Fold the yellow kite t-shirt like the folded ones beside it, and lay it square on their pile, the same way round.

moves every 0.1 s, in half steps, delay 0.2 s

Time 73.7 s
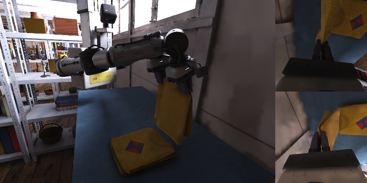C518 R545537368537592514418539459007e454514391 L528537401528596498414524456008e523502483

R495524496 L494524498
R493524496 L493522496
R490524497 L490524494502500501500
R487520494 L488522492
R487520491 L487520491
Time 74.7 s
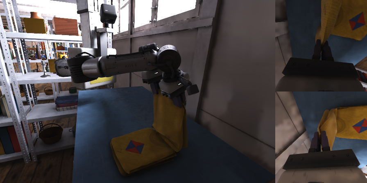C518 R539548366537592515418539459007e445520382 L523548399527596499413524456008e522508480

R481516489 L482514490
R482516490 L481516492
R482514490501500498500 L481516492
R481516492 L482516490
R484516491503500500500 L482516490
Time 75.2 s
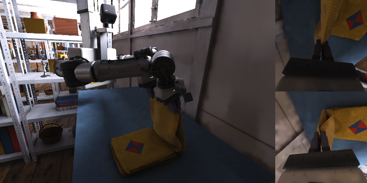C518 R535553363537592516418540459007e440523378 L518553396527596500414524456008e519511477

R484518491 L484518491500500503500
R484516491503498500500 L484516491e490502494
R484516491 L484516491499500502500
R484516491501500498500 L484516491
L490512497
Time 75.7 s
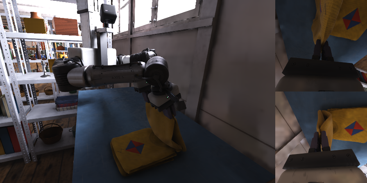C518 R530557361537591518419541459007e435526375 L513557394526597500413523456008e517513474

R496504499 L496504499
hold
hold
hold
hold
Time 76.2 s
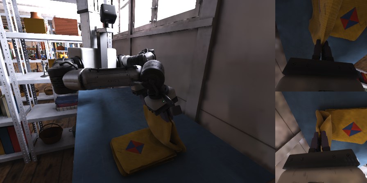C518 R528559360538591519419542459007e433528373 L511559393526597499413523456008e515514473

hold
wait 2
R491508495501500498500 L491508495500500503500
R482516490 L482516490
R476522488503500497500e469508487 L476522488
R478522489 L478522489502500501500
